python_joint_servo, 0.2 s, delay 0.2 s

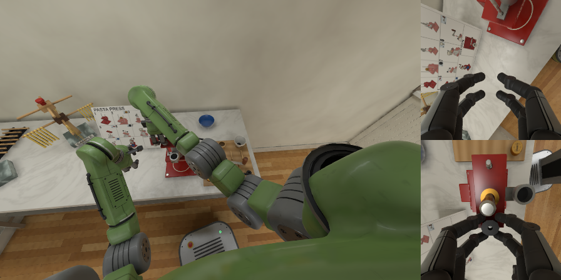R joints -28 28 58 24 55 -142 -82, 569 58 279, 0 0 -100, -97 26 0, 15, tips 19 -16 146, 18 15 146, -18 12 146, -18 -12 145. L joints 2 -24 64 89 135 127 138, 523 215 261, 45 1 -89, -89 -10 -45, 21, tips 18 19 147, 18 -18 146, -18 -18 146, -18 18 146. Torso joints 799. Base. Camera 103 -23 836, 56 -20 -81, -34 -94 0
right.servo_j([-0.484, 0.487, 1.017, 0.416, 0.959, -2.472, -1.438])
right.gripper.move(0.015)
right.move_thumb(0.019, -0.016, 0.146)
right.move_index(0.018, 0.015, 0.146)
right.move_middle(-0.018, 0.012, 0.146)
right.move_ring(-0.018, -0.012, 0.145)
left.servo_j([0.036, -0.419, 1.109, 1.554, 2.351, 2.224, 2.414])
left.gripper.move(0.021)
left.move_thumb(0.018, 0.019, 0.147)
left.move_index(0.018, -0.018, 0.146)
left.move_middle(-0.018, -0.018, 0.146)
left.move_ring(-0.018, 0.018, 0.146)
torso.move(0.799)
base.move(0.000, 0.000, 0.000)

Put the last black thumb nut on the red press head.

right.servo_j([-0.478, 0.557, 1.127, 0.284, 1.041, -2.580, -1.352])
right.gripper.move(0.033)
right.move_thumb(0.018, -0.025, 0.147)
right.move_index(0.018, 0.025, 0.146)
right.move_middle(-0.018, 0.024, 0.147)
right.move_ring(-0.018, -0.024, 0.146)
left.servo_j([0.036, -0.419, 1.109, 1.555, 2.351, 2.224, 2.414])
left.move_thumb(0.018, 0.018, 0.147)
